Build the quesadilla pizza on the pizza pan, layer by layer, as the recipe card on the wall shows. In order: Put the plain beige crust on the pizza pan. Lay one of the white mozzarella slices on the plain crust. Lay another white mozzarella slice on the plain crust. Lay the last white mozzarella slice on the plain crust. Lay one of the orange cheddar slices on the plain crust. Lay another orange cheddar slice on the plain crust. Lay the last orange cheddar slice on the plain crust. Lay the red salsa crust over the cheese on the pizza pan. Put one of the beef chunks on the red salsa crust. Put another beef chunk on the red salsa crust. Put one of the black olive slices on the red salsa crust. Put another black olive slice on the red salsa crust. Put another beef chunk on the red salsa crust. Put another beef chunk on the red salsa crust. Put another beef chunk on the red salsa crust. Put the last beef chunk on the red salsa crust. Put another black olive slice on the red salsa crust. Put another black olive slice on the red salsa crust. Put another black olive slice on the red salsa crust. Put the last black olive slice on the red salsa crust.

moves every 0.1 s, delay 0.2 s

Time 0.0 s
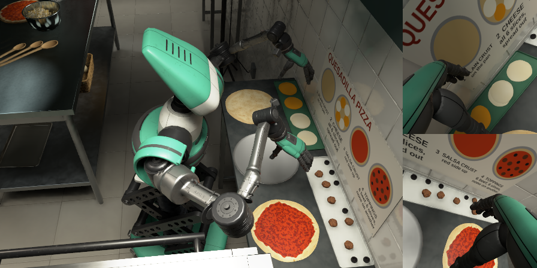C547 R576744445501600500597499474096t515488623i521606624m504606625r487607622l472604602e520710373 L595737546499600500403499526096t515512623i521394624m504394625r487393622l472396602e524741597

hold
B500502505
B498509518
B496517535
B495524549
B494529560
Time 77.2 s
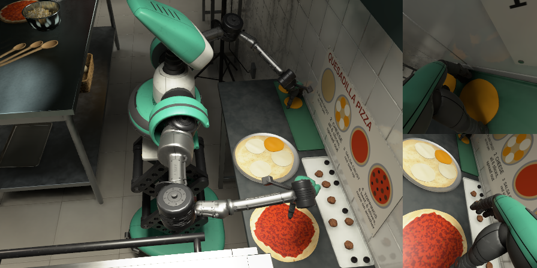C547 R574749408500600500543500590096t515488623i521606624m504606625r487607622l472604602e484705376 L608789571502600502440502420088t515505625i524402626m507403625r490460566l479461560e531711604

hold
hold
hold
Lt500499500
Lt500496500i500502500m500504500
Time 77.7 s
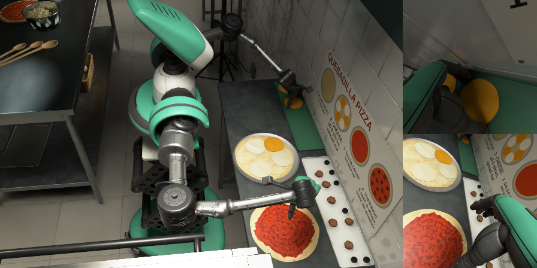C547 R574749408500600500543500590096t515488623i521606624m504606625r487607622l472604602e484705376 L607789571501600502440502420088t515505624i524402626m507403625r490460566l479461560e531711604

L499500500t500491500i500508500m500509500
L499500499t500488500i500510500m500512500
L499500499t500488500i500510499m500512500
Lt500488500i500510500m500512500
L499500499t500488500i500511500m500512500
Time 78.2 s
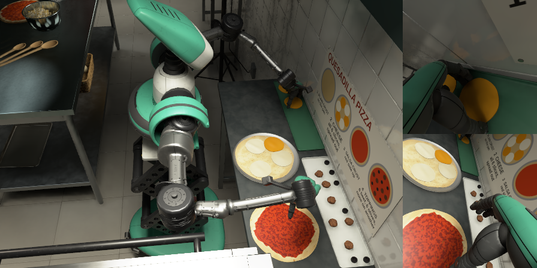C547 R574749408500600500543500590096t515488623i521606624m504606625r487607622l472604602e484705376 L607789571501600502440502420074t515499624i524409626m507411625r490460566l479461560e531711604

Lt500488500i500512500m500507500
Lt500490500i500505500m500505500
L500500500t500497500i500504500m500503500
Lt500497500
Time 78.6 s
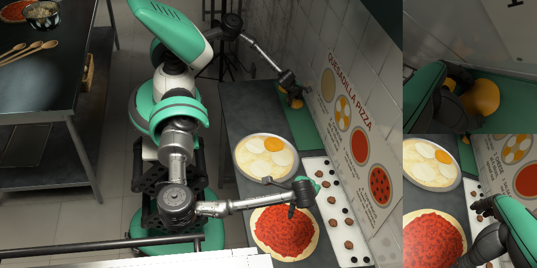C547 R574749408500600500543500590096t515488623i521606624m504606625r487607622l472604602e484705376 L607788570501600502440502420048t515486624i524423626m507423626r490460566l479461560e531711604

hold
Lt501484497i499508498m499508497r500499498l500500498
Lt498500500i498508500m497509500
Lt499496500m497507501r500500498
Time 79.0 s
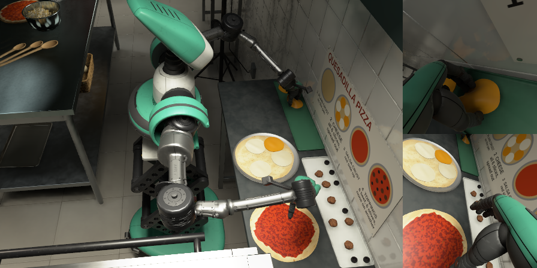C547 R574749408500600500543500590096t515488623i521606624m504606625r487607622l472604602e484705376 L607788570501600502440502420041t515482625i523427626m507426625r490460566l479461560e531711604

Lt501487501i499507500m498507501
Lt501485500i499507500m500507501
Lt501488500i500507500m500508500
Lt500494500i500507500m501507500
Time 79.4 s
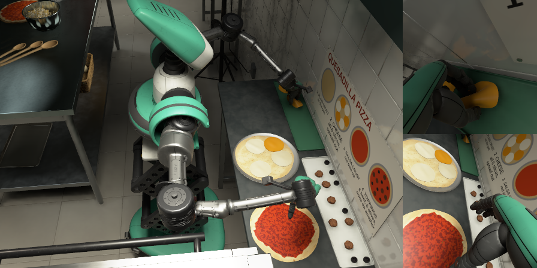C547 R574749408500600500543500590096t515488623i521606624m504606625r487607622l472604602e484705376 L607788570502600502440502420019t515470625i522436625m503436626r490460564l478461558e531711604

Lt500498500
hold
hold
Lm500502499
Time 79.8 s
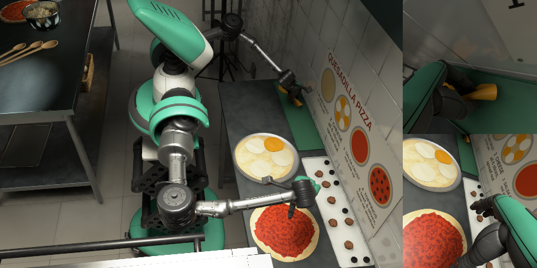C547 R574749408500600500543500590096t515488623i521606624m504606625r487607622l472604602e484705376 L607788571502600502440503420005t515463625i522443626m504442626r490460564l478461558e531711604

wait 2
L498488497
L495476493
L487471482500502500500
L478477470500505500500
L472486460500507500500e502491497
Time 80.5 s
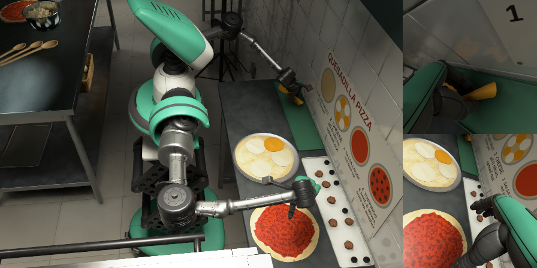C547 R574749408500600500543500590096t515488623i521606624m504606625r487607622l472604602e484705376 L606784569502600502440502420004t515463625i522444626m504444625r490460564l478461558e530709604

L469496456500507501500e506494492
L469501455500508501500e510498486
L469502455500508501500e511500484
L468501455500508500500
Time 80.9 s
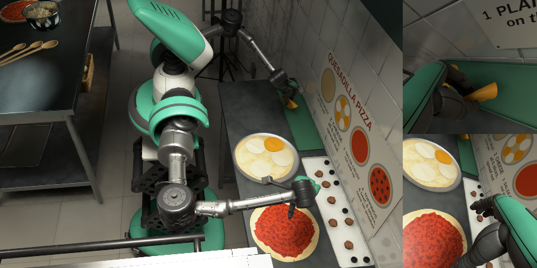C547 R574749408500600500543500590096t515488623i521606624m504606625r487607622l472604602e484705376 L595777554502600501433502426004t515463625i522444626m504444625r490460564l478461558e531706603

L468501455500508500500
L468502455500508501500
L469501455500508501500e514502473
L469501455499508501500e514502469
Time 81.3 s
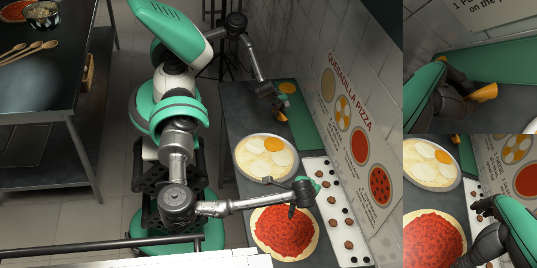C547 R574749408500600500543500590096t515488623i521606624m504606625r487607622l472604602e484705376 L581778535502600502425503434004t515463625i522444626m504444625r490460564l478461558e536706596

L469501455500508500500e513505468
L468502455500508500500e512506464
L468501455500508500500e510506462
L468502455500508501500e509507461
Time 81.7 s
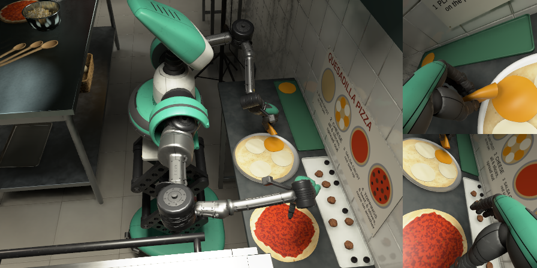C547 R574750408500600500543500590096t515488623i521606624m504606625r487607622l472604602e484705376 L568778516502600501417502444004t515463625i522444626m504444625r490460564l478461558e542708583

L469502456499508501500e506507459
L472507460500507500500
L476510466500505500500e500517466
L484515477500503500500e498526479
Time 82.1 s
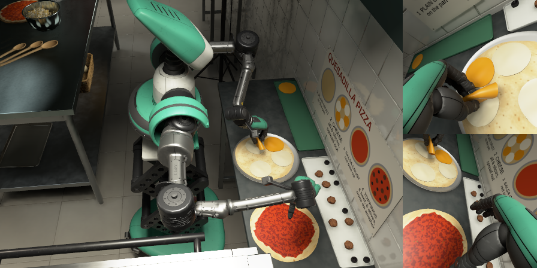C547 R574750408500600500543500590096t515488623i521606624m504606625r487607622l472604602e484705376 L554779497501600501411502454004t515463625i522444626m504444625r490460564l478461558e546711566

L491517488e497527491
L496512496e498517498
hold
hold
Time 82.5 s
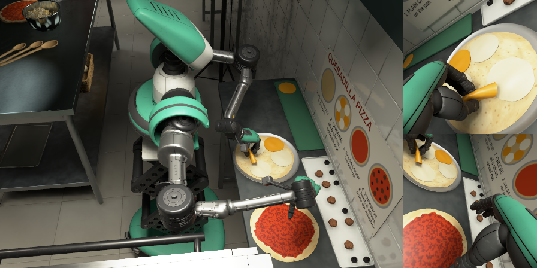C547 R574750407500600500543500590096t515488623i521606624m504606625r487607622l472604602e484705376 L547785486502600501409502458004t515463625i521444626m504444625r490460564l478461558e545720555

hold
Lt500503500i502497500m502497500r500500502l500500501
Lt499509500i502492500m502492500e499505501
Lt499516499i502487500m502487500
Lt500517499i501484500m501484500l501500501
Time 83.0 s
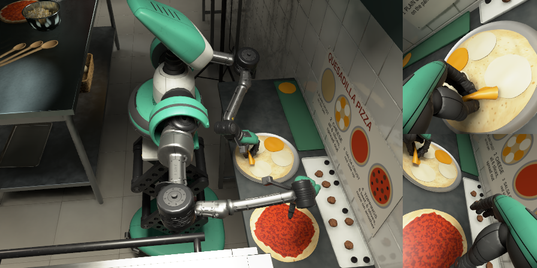C547 R574749408500600500543500590096t515488623i521606624m504606625r487607622l472604602e484705376 L547786486502600501409502458005t515463625i522443625m505443625r490460564l478461558e545721555

Lt500517500i500482500m500483500
Lt500516500i500482500m500482500
Lt500517500i500482500m500482500
Lt500514500i500486500m500485500
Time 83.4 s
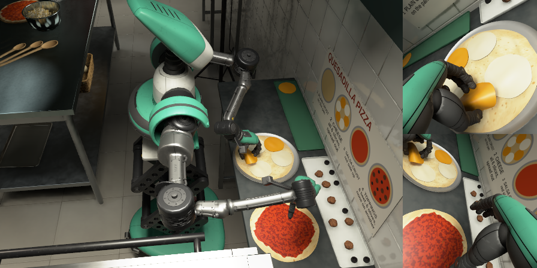C547 R574749408500600500543500590096t515488623i521606624m504606625r487607622l472604602e484705376 L547786486502600501409502458042t515482624i524425626m507425625r490460566l479461559e545723555

hold
hold
hold
L500499500e499506503
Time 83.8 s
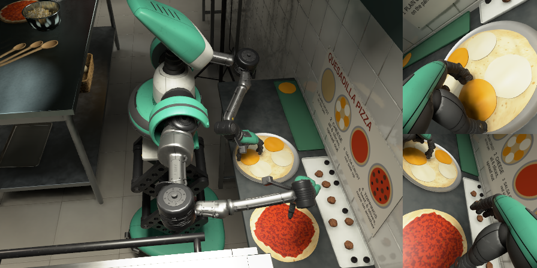C547 R574749408500600500543500590096t515488623i521606624m504606625r487607622l472604602e484705376 L547786486502600501409502458079t515500624i524406626m506406626r490460566l479461560e545723555

Le498510503
L500499501
L500499501
hold
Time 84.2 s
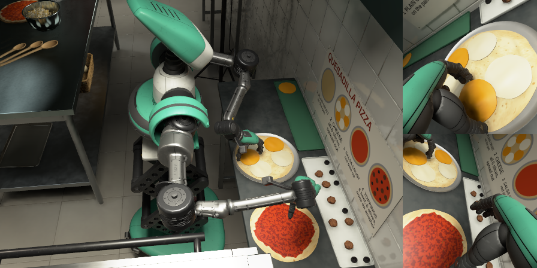C547 R574749408500600500543500590096t515488623i521606624m504606625r487607622l472604602e484705376 L547786486502600501409502458081t515501624i524406626m506405626r490460566l479461560e544725556

L500497501
L503488505e504483505
L507479513e506466511
L514481528500498500500e504464527
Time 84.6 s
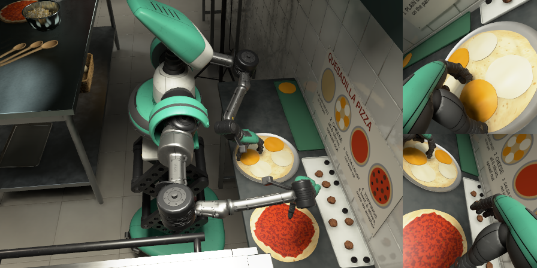C547 R574750408500600500543500590096t515488623i521606624m504606625r487607622l472604602e484705376 L547785486502600501409502458081t515501624i524406626m506405626r490460566l479461560e544725556

L521489542500496501500e499475542
L524496550500495501500e494489550
L525500552500495500500e490499552
L526501551500494500500e487498550
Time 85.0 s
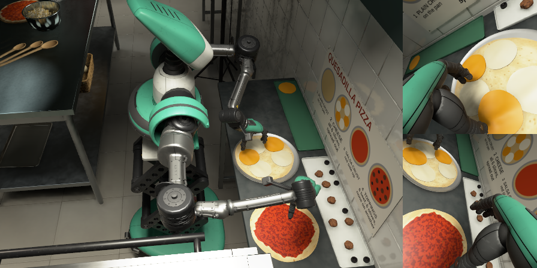C547 R574749407500600500543500590096t515488623i521606624m504606625r487607622l472604602e484705376 L553778497502600501410502456081t515501624i524406626m506405626r490460566l479461560e545712567

L526501550500494500500
L526500550500495500500
L525501551501495500500
L525501551501494499500e478494535
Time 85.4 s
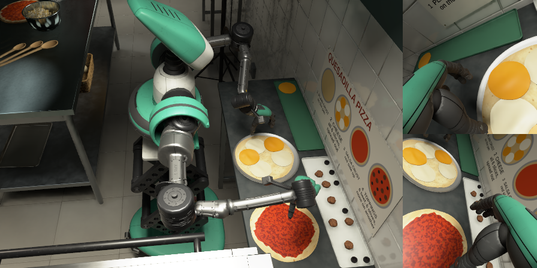C547 R574749408500600500543500590096t515488623i521606624m504606625r487607622l472604602e484705376 L564779518501600500414501449081t515501624i524406626m506405626r490460566l479461560e540711588

L526501551500494499500e476493534
L526501551500495500500e476495530
L525502551500495500500e476498527
L526501550500494500500e478497523
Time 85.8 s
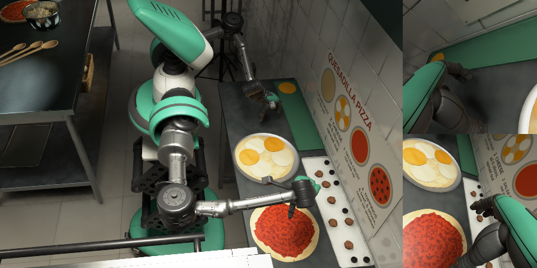C547 R574749408500600500543500590096t515488623i521606624m504606625r487607622l472604602e484705376 L575779540502600501418502442081t515501624i524406626m506405626r490460566l479461560e530709604

L526500550500494500500
L525501551501495499500
L525501551501495499500
L525501550500494500500
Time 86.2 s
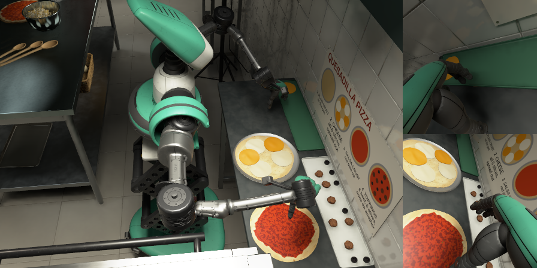C547 R574749408500600500543500590096t515488623i521606624m504606625r487607622l472604602e484705376 L586780561501600500423501436081t515501624i524406626m506405626r490460566l479461560e521708614

L525501549500494500500e492498506
L524502547500495499500
L522503542500496499500
L515507531
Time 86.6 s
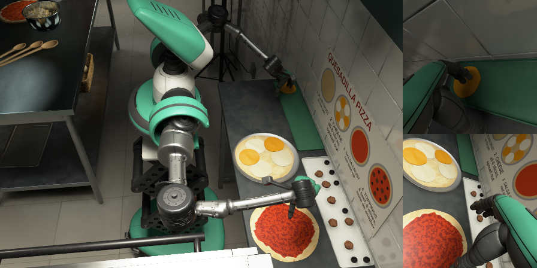C547 R574749408500600500543500590096t515488623i521606624m504606625r487607622l472604602e484705376 L597781583500600501429501430081t515501624i524406626m506405626r490460566l479461560e516708619

L509510520
L504508509
hold
hold
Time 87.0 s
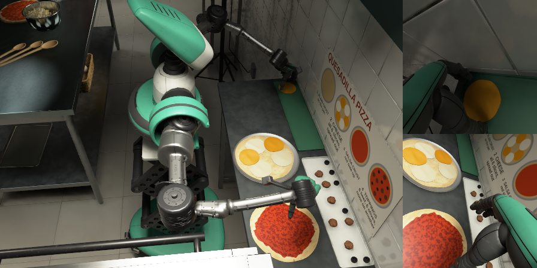C547 R574749408500600500543500590096t515488623i521606624m504606625r487607622l472604602e484705376 L604784597501600501431501428081t515501624i524406626m506405626r490460566l479461560e515710619

hold
L500500500
L500502500
L500505499
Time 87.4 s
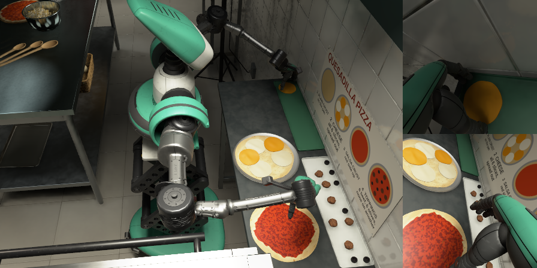C547 R574749408500600500543500590096t515488623i521606624m504606625r487607622l472604602e484705376 L604785597501600501431502427081t515501624i524406626m506405626r490460566l479461560e515710619

L500506499
L499506499
L499505500
L500505500
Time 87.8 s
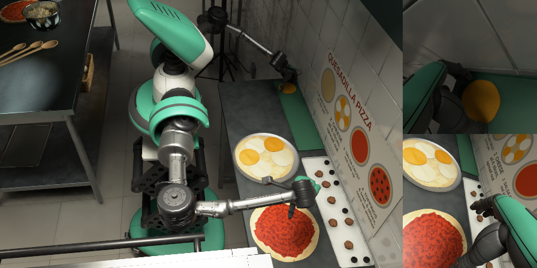C547 R574749408500600500543500590096t515488623i521606624m504606625r487607622l472604602e484705376 L604787597501600501431502427081t515501624i524406626m506405626r490460566l479461560e515711619

L500505500
L500505500
L500505500
L499500500t501500500
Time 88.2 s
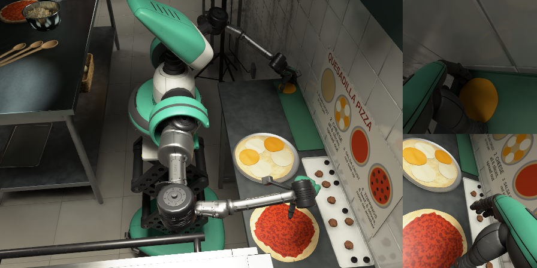C547 R574749408500600500543500590096t515488623i521606624m504606625r487607622l472604602e484705376 L604789597501600501431502427081t515501624i524406626m506405626r490460566l479461560e515712619

hold
L500500500
hold
hold
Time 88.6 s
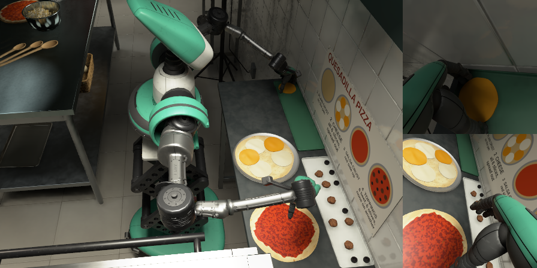C547 R574750408500600500543500590096t515488623i521606624m504606625r487607622l472604602e484705376 L604789597501600501431501428082t515502624i524405626m506405625r490460566l479461560e515712619

hold
Lt500496500i500502500m500503500
L500500499t500491500i500508500m500509500
L499500499t500487500i500511500m500512500
L499500499t500487500i500511500m500512500
L499500499t500488500i500511500m500512500
L499499499t500488500i500511500m500511500
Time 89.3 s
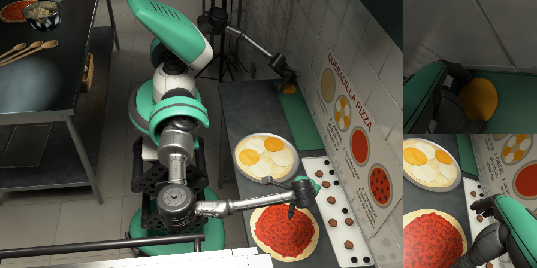C547 R574749408500600500543500590096t515488623i521606624m504606625r487607622l472604602e484705376 L604789597501600501431502428069t515496624i524412626m506412626r490460566l479461560e515712619

Lt500490500i500505500m500506500
Lt500497500i500505500m500504500
Lt500498500
Lt501495499i500505499m500505499
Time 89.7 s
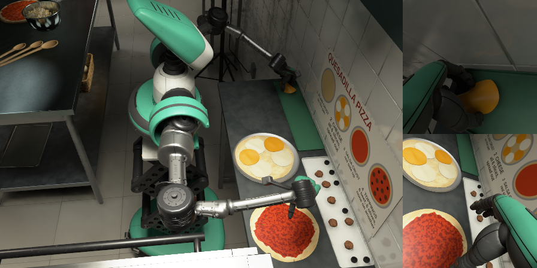C547 R574749408500600500543500590096t515488623i521606624m504606625r487607622l472604602e484705376 L603788596501600501431502427043t515482624i524424626m506425626r490460566l479461560e515712619

Lt502481496i499510498m500510497r500500498l500500498
Lt502473493i499514497m499514496r500500497
Lt501484496i499509498m500509497l501500497
Lt499502503i498506500m498507501r500500498
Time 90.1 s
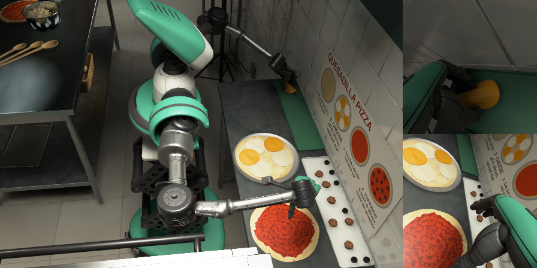C547 R574749408500600500543500590096t515488623i521606624m504606625r487607622l472604602e484705376 L603788596501600501431502427022t516470622i523432624m506433624r490460565l479461559e515712619

Lt499502505i498506500m498507501
Lt499501504i499506500
Lt500498501i499507500m500502502
hold
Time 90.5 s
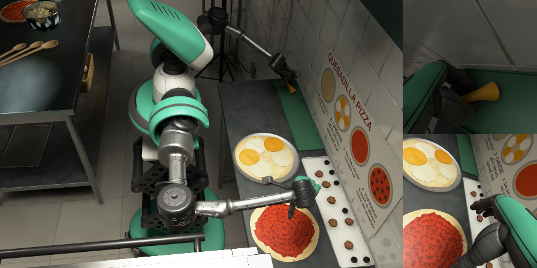C547 R574749408500600500543500590096t515488623i521606624m504606625r487607622l472604602e484705376 L603788596501600501431502427006t515464624i521442624m504444623r490460562l480461556e515712619

Li500502501
Li500499501
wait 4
L499488497
L498476492
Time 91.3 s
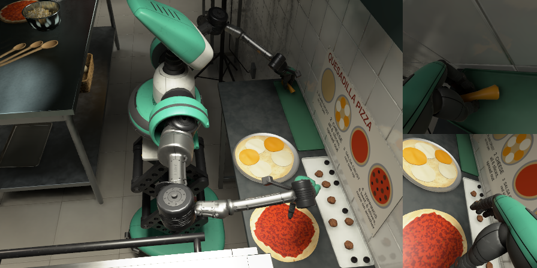C547 R574749408500600500543500590096t515488623i521606624m504606625r487607622l472604602e484705376 L603788596501600501431502427004t515463625i521444625m504444626r490460562l480461556e515712619

L495471478500504500500
L491476464501510500500
L489486453501515500500e504493497
L489495448500517500500e508495494
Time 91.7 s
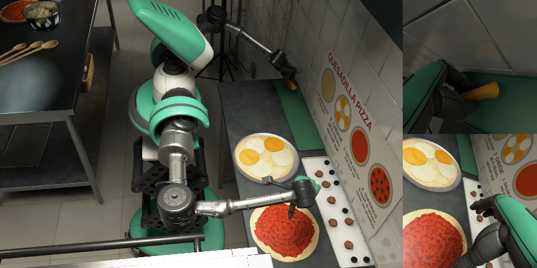C547 R574749408500600500543500590096t515488623i521606624m504606625r487607622l472604602e484705376 L602781592502600501430502429004t515463625i521444625m504444626r490460562l480461556e515709619

L488501446500518501500e511498492
L488502446500518501500e512499491
L488501447500519500500e513500489
L488500447499519500500e513499489
